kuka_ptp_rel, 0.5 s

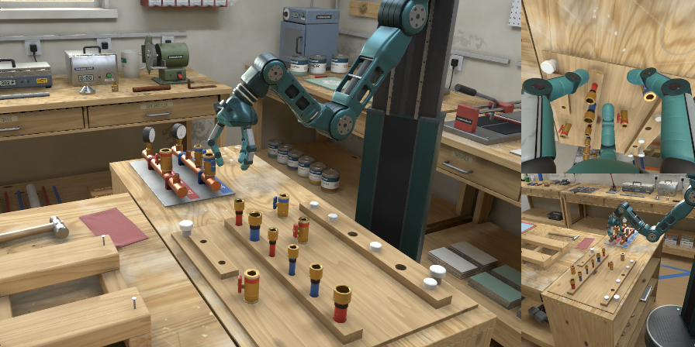R joints 30 31 103 -11 -92 -160, 511 -259 156, 10 2 -99, -61 79 -5, 57, tips 0 -37 153, 32 18 153, -31 18 152. Torso joints 727. Base. Camera 1513 369 594, -81 -45 -37, -49 87 3

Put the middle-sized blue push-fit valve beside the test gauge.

PTP_REL {A1 -9.14, A2 -11.25, A3 14.54, A4 1.14, A5 -4.77, A6 -7.91}
GRIP(56.9)
